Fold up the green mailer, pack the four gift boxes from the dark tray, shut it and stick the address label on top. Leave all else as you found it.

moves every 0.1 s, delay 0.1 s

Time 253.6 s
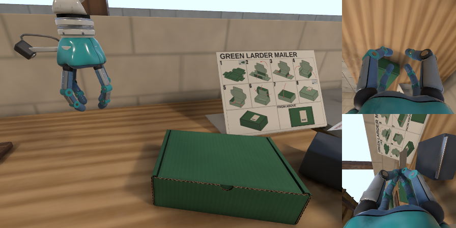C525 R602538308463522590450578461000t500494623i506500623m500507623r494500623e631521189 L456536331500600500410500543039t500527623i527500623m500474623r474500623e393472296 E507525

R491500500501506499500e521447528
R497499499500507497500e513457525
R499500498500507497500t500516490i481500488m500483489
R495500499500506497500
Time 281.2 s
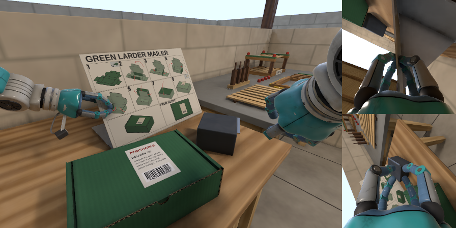C525 R550540315521564574419554476025t500481623i519500623m500519623r481500623e557555226 L452555363584537539455589512000t500505622i510500622m500492622r493500623e389482294 E507525

L502500497500505501500t498475479m496529477r531500474
Lt498475479m496529477
Lt498475479m496528477
Lt498475479m496528477
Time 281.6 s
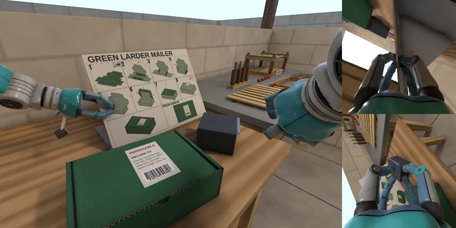C526 R550540315521564574419554476025t500481623i519500623m500519623r481500623e557555226 L452555362586538535456589513000t500505622i510500622m500492622r493500623e390482295 E507525

Lt498475479m496528477
Lt499480485i475500481m498523484r525500482
Lt500493496i490500495m499508496r509500495
Lt500501500i501500500m500499500r499500500
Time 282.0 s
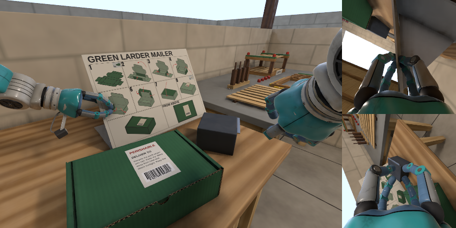C525 R550540315521564574419554476025t500481623i519500623m500519623r481500623e557555226 L452555362586538535456589513000t500505622i510500622m500492622r493500623e391482295 E507525

Lt500502500i502500500m500498500r498500500
Lt500503500i503500500m500497500r497500500
Lt500503499i504500499m500496499r496500499
Lt500514500i513500500m500486500r485500499
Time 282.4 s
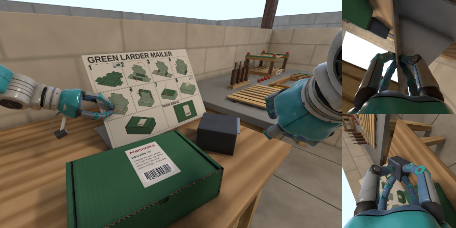C525 R550540315521564574419554476025t500481623i519500623m500519623r481500623e557555226 L452555362586538535455588514006t500509622i513500623m500489622r490500623e391482295 E507525

Lt500518500i520500500m500484501r479500499
Lt500515501i515500501m500488501r483500500
Li505500501r492500501
Lr499500501
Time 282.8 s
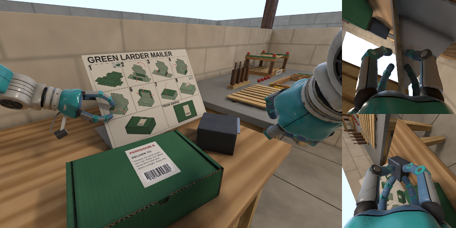C525 R550540315521564574419554476025t500481623i519500623m500519623r481500623e557555226 L453555362586538535455588514037t500526623i529500623m500475623r473500622e391482295 E507525

hold
hold
hold
L499498499
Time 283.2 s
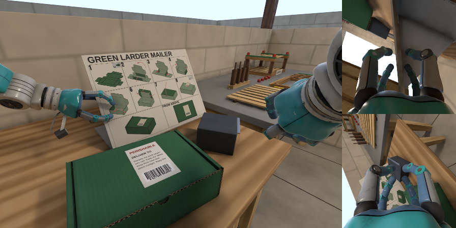C525 R550540315521564574419554476025t500481623i519500623m500519623r481500623e557555226 L453555362586538535455588514040t500527623i527500623m500474623r473500623e391482295 E507525

L492495495
L484493491
L480492489
L480491489
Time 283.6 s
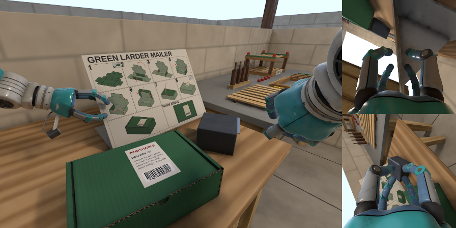C525 R550540315521564574419554476025t500481623i519500623m500519623r481500623e557555226 L448553360586538535455588514040t500527623i527500623m500474623r473500623e388480293 E507525

L478487488
L474482485
L470476482
L467473479
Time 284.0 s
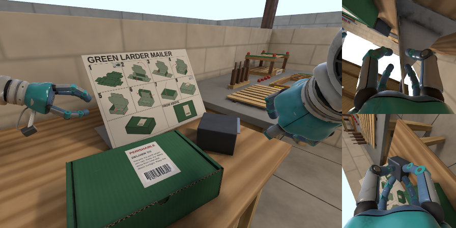C526 R550540315521564574419554476025t500481623i519500623m500519623r481500623e557555226 L437547354586538535455588514040t500527623i527500623m500474623r473500623e380475288 E507525

L462481472e470487470
L458490466e469493465
L455495462
L460496463e476496465
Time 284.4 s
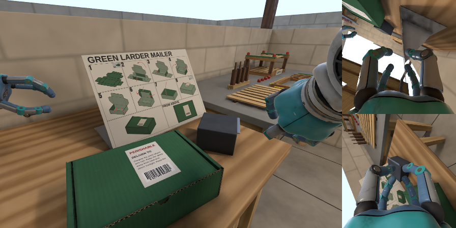C525 R550540315521564574419554476025t500481623i519500623m500519623r481500623e557555226 L420540342586538535455588514040t500527623i527500623m500474623r473500623e367467275 E507525

L476498477
L492499492
hold
hold
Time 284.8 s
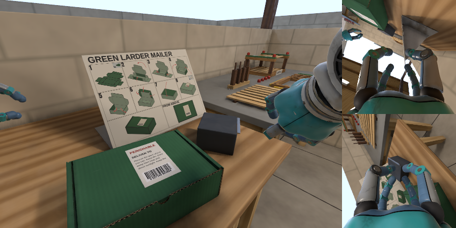C525 R550540315521564574419554476025t500481623i519500623m500519623r481500623e557555226 L411540334586538535455588514040t500527623i527500623m500474623r473500623e361466266 E507525

hold
hold
hold
hold
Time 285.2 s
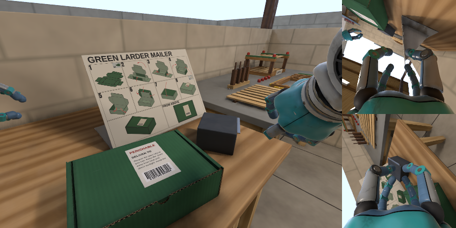C525 R550540315521564574419554476025t500481623i519500623m500519623r481500623e557555226 L411540334586538535455588514040t500527623i527500623m500474623r473500623e361466266 E507525

hold
hold
hold
hold
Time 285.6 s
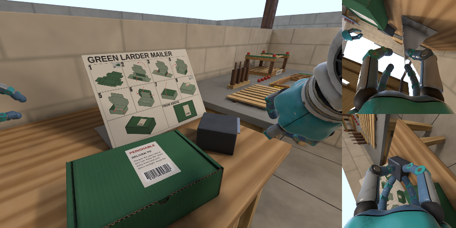C525 R550540315521564574419554476025t500481623i519500623m500519623r481500623e557555226 L411540334586538535455588514040t500527623i527500623m500474623r473500623e361466266 E507525

hold
hold
hold
hold
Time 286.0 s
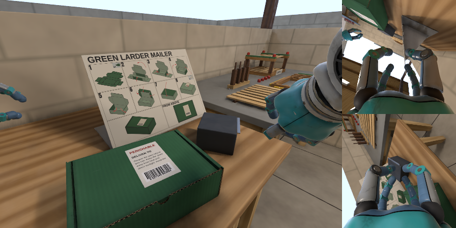C525 R550540315521564574419554476025t500481623i519500623m500519623r481500623e557555226 L411540334586538535455588514040t500527623i527500623m500474623r473500623e361466266 E507525

hold
hold
hold
hold
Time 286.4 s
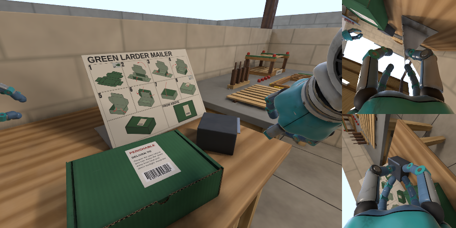C525 R550540315521564574419554476025t500481623i519500623m500519623r481500623e557555226 L411540334586538535455588514040t500527623i527500623m500474623r473500623e361466266 E507525

done
